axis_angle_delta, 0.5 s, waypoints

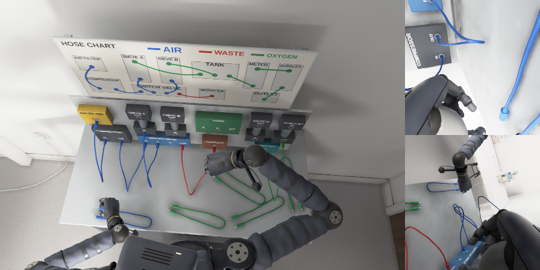R 406 -224 370, 41 7 -91, -17 99 0, 18, tips 15 23 124, 15 70 126, 7 43 74, -10 40 66, -22 40 59. L 408 287 63, 30 75 -59, -93 37 0, 14, tips 15 -26 125, 15 -67 126, 7 -44 74, -10 -40 67, -21 -39 60. Base. Camera 54 -120 1442, 41 -7 -91, -18 -98 -1

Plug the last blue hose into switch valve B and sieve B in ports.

right position: 0.0 0.0 0.0; gripper: 1.8; thumb: 0.0 0.0 0.0; index: 0.0 0.0 0.0; middle: 0.0 0.0 0.0; ring: 0.0 0.0 0.0; little: 0.0 0.0 0.0
left position: 0.9 0.7 -5.1; rotation: -0.99 0.03 0.13 0.5; gripper: 1.4; thumb: 0.0 0.0 -0.1; index: 0.0 0.0 0.0; middle: 0.0 0.0 0.0; little: 0.0 0.1 -0.1
base: 0.0 0.0 0.0
